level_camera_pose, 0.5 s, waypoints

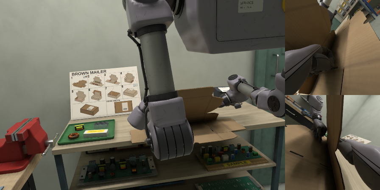R 261 402 975, -47 88 5, -88 -47 10, 29, tips 55 104 74, 30 144 97, 5 153 102, -20 144 97, -44 122 86. L 74 428 884, 10 90 43, -76 35 -55, 0, tips 32 -79 94, 27 -111 121, 5 -40 64, -11 -37 59, -27 -36 54. Base. Camera 1268, -2 25 97, 100 8 0
R565600494453588505412453510029t500500500i500500500m500500500r500500500l500500500 L518607471510590543424535445000t500500500i500500500m500500500r500500500l500500500 B500500500

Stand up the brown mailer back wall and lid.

R567601519453587511413452511031t504498500i500499500r500500501 L518608471508590543423533445000t500502501i499511503r500501501l500500501
